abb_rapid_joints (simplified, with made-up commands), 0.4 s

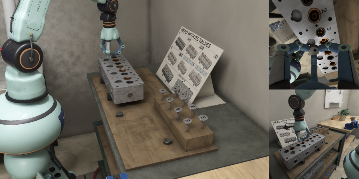R joints -31 17 114 -4 45 87, 370 222 176, 0 -1 -100, 59 -80 0, 25, tips 0 -21 131, 17 10 131, -17 10 131. Torso joints 313. Base. Camera 147 -1128 681, 21 86 -45, 97 -26 -4
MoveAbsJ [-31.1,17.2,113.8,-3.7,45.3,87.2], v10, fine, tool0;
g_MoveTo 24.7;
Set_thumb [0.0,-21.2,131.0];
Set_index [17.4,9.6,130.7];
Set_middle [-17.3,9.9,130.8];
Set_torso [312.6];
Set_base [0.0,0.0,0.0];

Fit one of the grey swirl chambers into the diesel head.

MoveAbsJ [-40.4,23.7,106.8,-4.0,46.3,112.3], v300, fine, tool0;
g_MoveTo 10.1;
Set_thumb [0.0,-6.4,121.0];
Set_index [-3.7,-2.4,112.7];
Set_middle [4.6,-2.3,112.8];
Set_base [-0.2,0.0,0.0];
